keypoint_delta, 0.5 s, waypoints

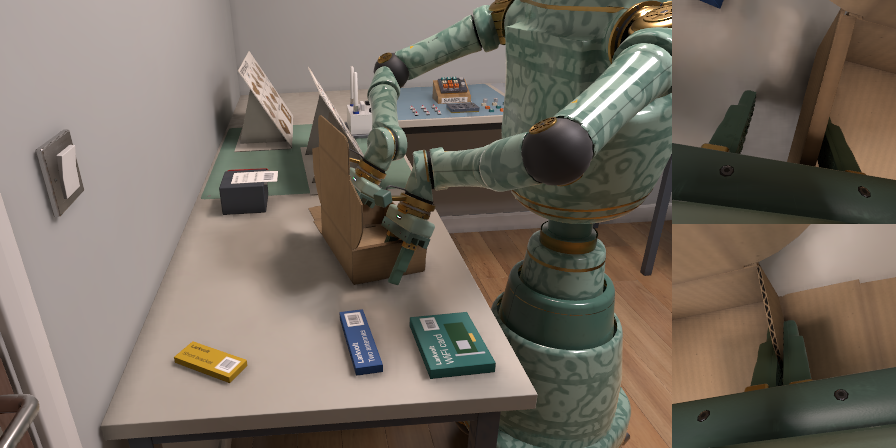R -12 547 1145, -53 83 -18, -31 1 95, 2. L 81 544 916, -39 88 -26, -34 12 93, 51. Base. Camera 1370, -2 43 90, 100 4 0

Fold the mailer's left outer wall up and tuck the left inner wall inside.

R496506504495498509499498501 L502492490505501494501500502 B500500500
